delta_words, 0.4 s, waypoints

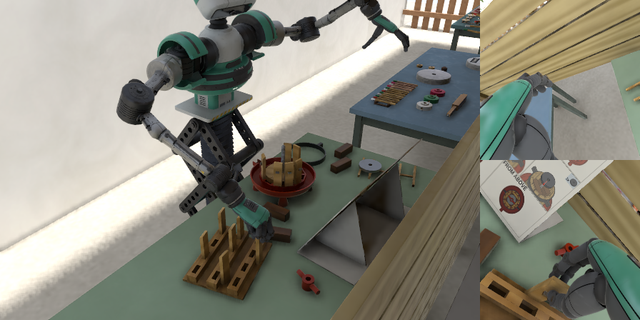R 29 825 931, 4 100 -1, 93 -4 -35, 11, tips 15 33 124, 24 58 126, 6 59 125, -10 41 66, -21 39 60. L 558 502 1642, -1 100 0, -95 -1 31, 96, tips 15 32 111, 21 -125 111, 4 -125 113, -12 -126 108, -30 -122 88. Base. Camera 1695, -2 52 86, 100 3 0

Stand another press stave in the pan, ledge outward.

R right 0 close 11t500506498i499494499m500494499r500500500l500500500 L right 0t500500500i500500500m500500499r500499500l500500500 B500500500
